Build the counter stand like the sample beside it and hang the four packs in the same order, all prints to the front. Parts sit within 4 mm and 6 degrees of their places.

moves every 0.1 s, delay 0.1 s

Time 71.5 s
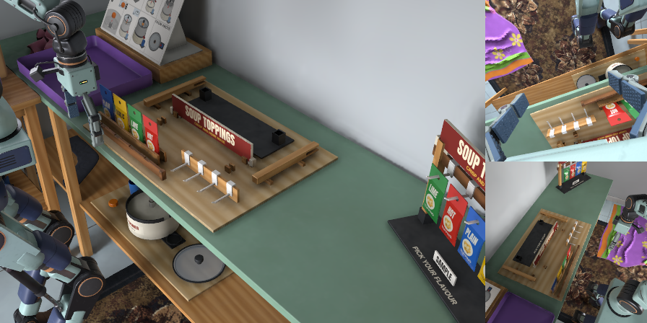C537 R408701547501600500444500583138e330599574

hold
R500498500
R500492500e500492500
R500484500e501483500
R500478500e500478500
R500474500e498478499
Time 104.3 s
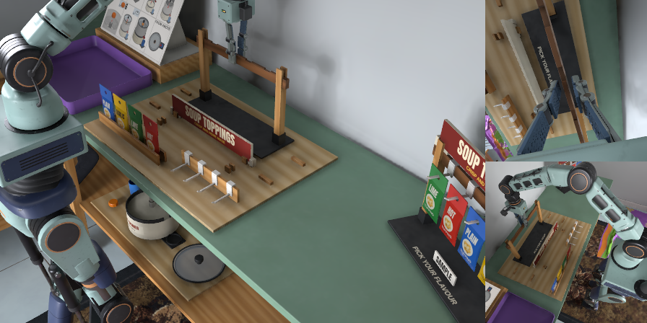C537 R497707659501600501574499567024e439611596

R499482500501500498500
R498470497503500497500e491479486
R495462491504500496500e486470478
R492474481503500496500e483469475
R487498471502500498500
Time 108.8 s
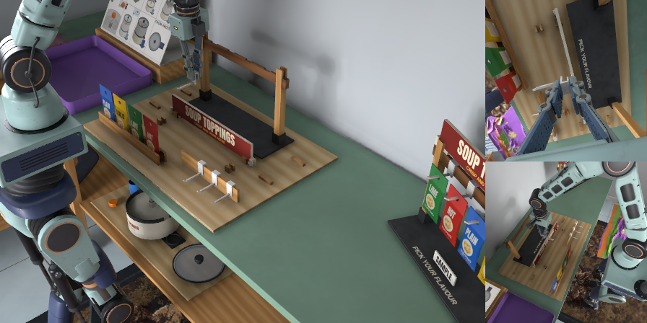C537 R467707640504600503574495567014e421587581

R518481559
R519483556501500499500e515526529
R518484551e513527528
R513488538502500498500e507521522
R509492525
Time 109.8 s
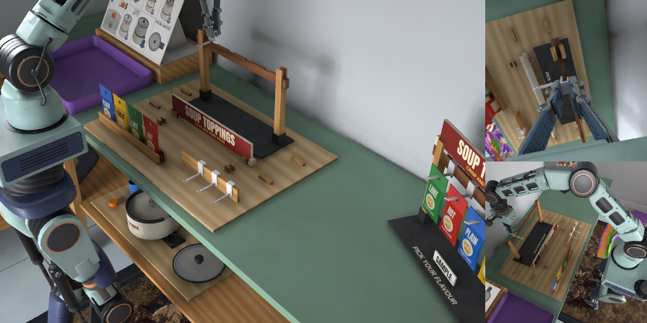C537 R478694677506600505574492567014e429604601

R501507501499500501500
R501511501499500501500
R501512501
R501511501499500501500
R500510500
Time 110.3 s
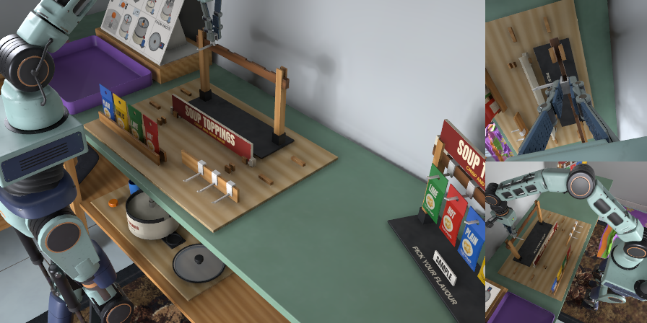C537 R479698678505600504574494567014e430607603

R500510501499500501500
R500510500
R501511500
R500510500
R500506500
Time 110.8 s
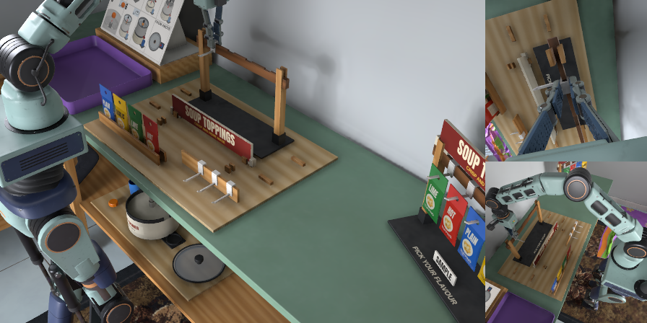C537 R479704678503600502574496567014e432610605

hold
hold
R500501500499500501516
hold
R500501500500500500500
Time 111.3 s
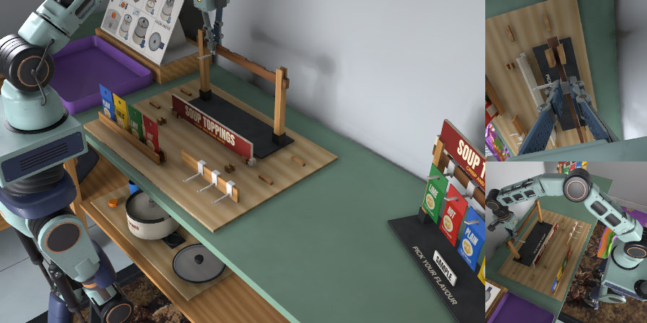C537 R479706678503600502574497567017e432611605

hold
R500493500501500499500
R500481500502500498500
R499471494503500496500
R499468484504500495500
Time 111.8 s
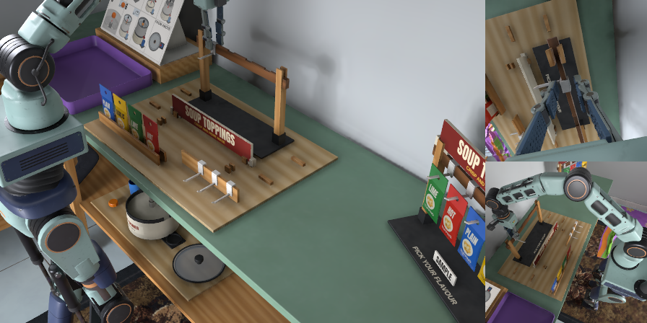C537 R479702678504600503574495567030e431608604

R499479471504500496500
R500501457
R500520448499500501505e499482469
R500528444498500502500
R499530443498500502500
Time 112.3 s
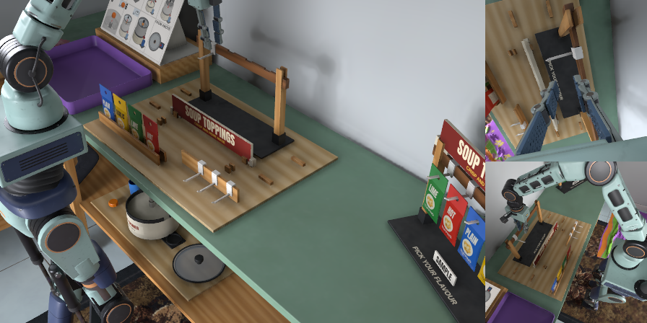C537 R478697660510599508573488567031e425593588

R499530443498501502500
R498531444498501502500
R497532443498500502500
R496531444
R496531444498500501500
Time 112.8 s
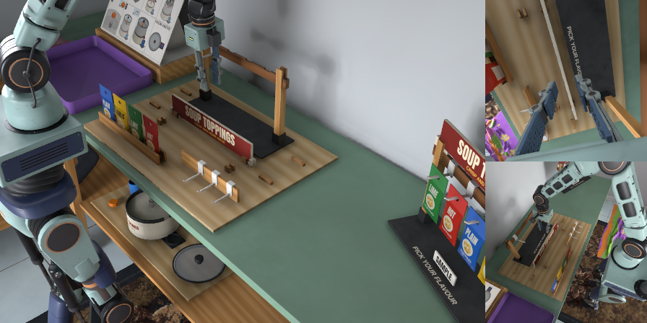C537 R478715628506600505574492567035e426589576

R495532444498500502500e512503480
R494533444498501502500
R494531445
R495528450499500501500
R496524459
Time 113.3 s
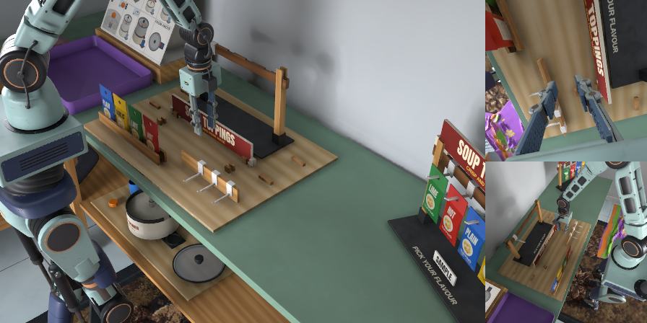C537 R475733597504600503575495566035e432590566

R497517470498500501500
R498509484
R499503493
R500500499
R500500501500500500500
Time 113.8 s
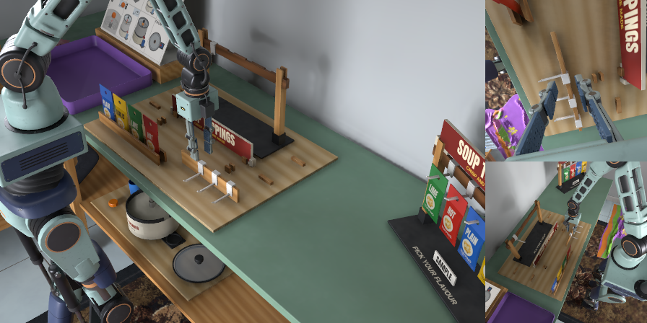C537 R473741583503600501575497567035e436593561

hold
hold
R501506500500500500493
R501514500
R500520500
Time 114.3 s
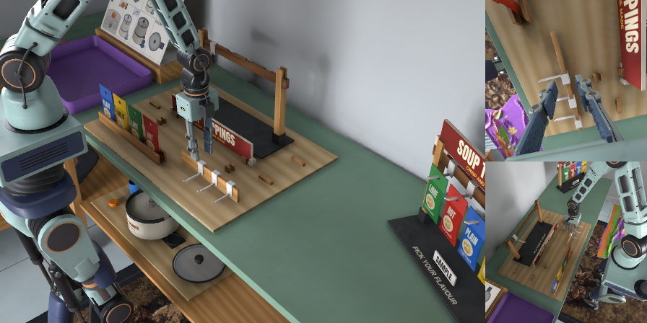C537 R474741583503600501575497567035e437594561

R500521500
R500518500
R500513499500500500481
R500506500
hold
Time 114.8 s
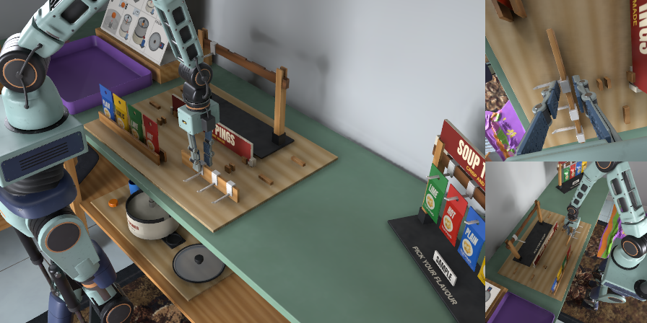C537 R474752583502600501575497567023e443600565

R500500500
R500498500
R500487500501500500494
R500474502
R500459508500500499504e475474487
